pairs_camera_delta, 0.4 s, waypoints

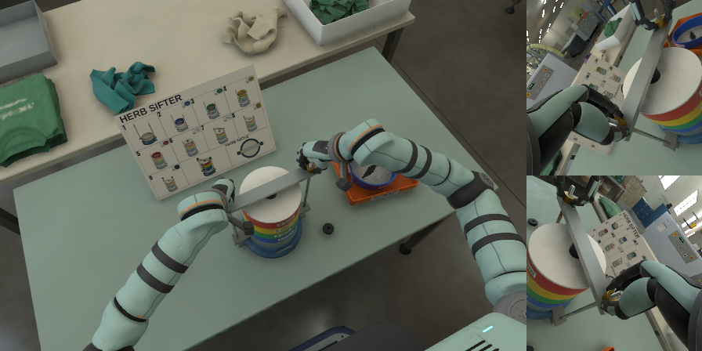R 114 -17 871, 2 47 88, -83 -49 28, 13, tips 13 28 104, 18 54 105, 3 54 105. L -79 66 834, 3 46 89, -7 89 -46, 13, tips 13 -25 104, 18 -50 105, 3 -52 105. Base. Camera 1062, -3 -46 -89

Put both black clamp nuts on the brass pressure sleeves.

R: position x=+0 y=+1 z=+2 rotation rx=+0.0 ry=+0.3 rz=+0.4 grip=+2 thumb thumb_x=+0 thumb_y=-1 thumb_z=+0 index index_x=+0 index_y=+2 index_z=+0 middle middle_x=+0 middle_y=+2 middle_z=+0 | L: position x=+0 y=+1 z=+1 rotation rx=+0.0 ry=+0.3 rz=+0.4 grip=+1 thumb thumb_x=+0 thumb_y=+1 thumb_z=+0 index index_x=+0 index_y=-1 index_z=+0 middle middle_x=+0 middle_y=-1 middle_z=+0 | base forward=+0 left=+0 turn_left=+0.0
